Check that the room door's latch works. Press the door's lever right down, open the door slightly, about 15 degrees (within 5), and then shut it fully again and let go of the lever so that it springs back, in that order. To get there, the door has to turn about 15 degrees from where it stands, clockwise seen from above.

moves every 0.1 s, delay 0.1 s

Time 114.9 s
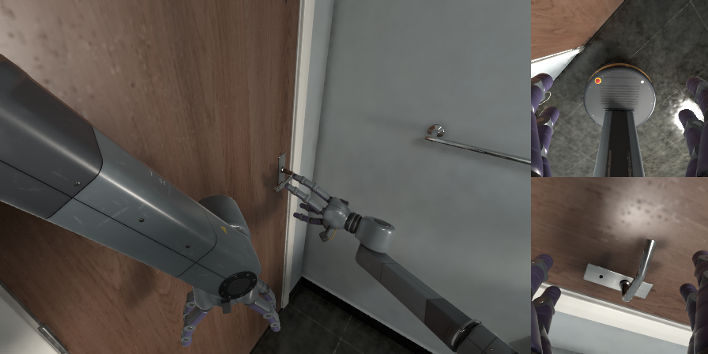C535 R531637419420500560478407470151t522412676i522594675m478588676r478413676e607620279 L485635319500600500599500516151t522588676i522412676m478412676r478588676e435484274

R523498481499499502500
R514499489
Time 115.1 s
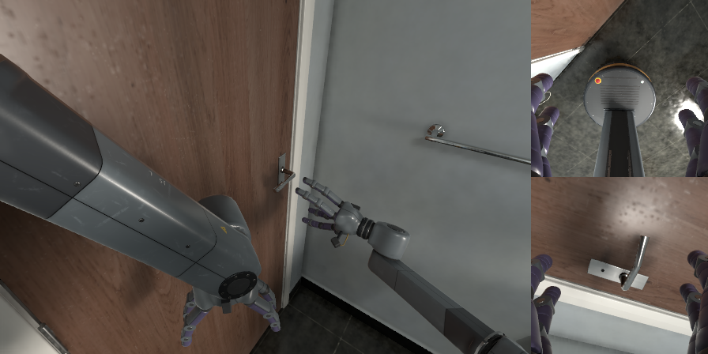C535 R537637414420500559479407471151t522412676i522588676m478588676r478413676e613619273 L485635319500600500599500516151t522588676i522412676m478412676r478588676e435484274

R507500495
R502500498501500500500
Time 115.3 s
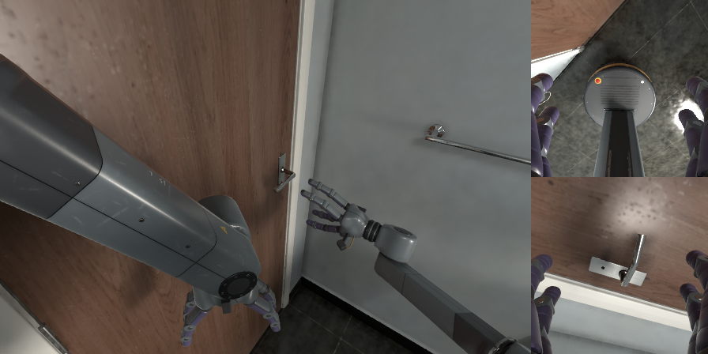C535 R540637412419500559480406472151t522412676i522588676m478588676r478413676e615618271 L485635319500600500599500516151t522588676i522412676m478412676r478588676e435484274

hold
hold
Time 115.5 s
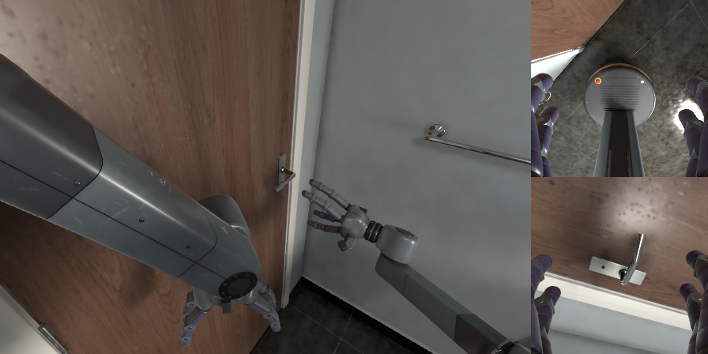C535 R540637412420499559480406471151t522412676i522588676m478588676r478413676e616618270 L485635319500600500599500516151t522588676i522412676m478412676r478588676e435484274

R500500500
hold
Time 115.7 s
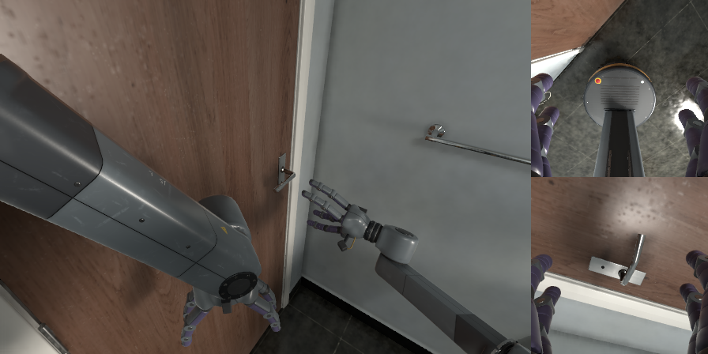C535 R540637412419499559480406471151t522412676i522588676m478588676r478413676e616618270 L485635319500600500599500516151t522588676i522412676m478412676r478588676e435484274

hold
hold
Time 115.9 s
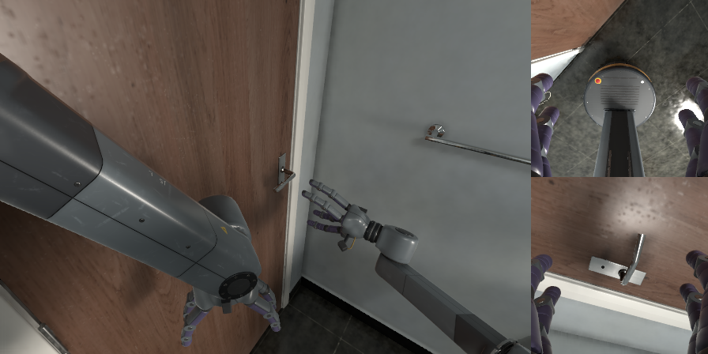C535 R540637412419499559480406471151t522412676i522588676m478588676r478413676e616618270 L485635319500600500599500516151t522588676i522412676m478412676r478588676e435484274

hold
hold
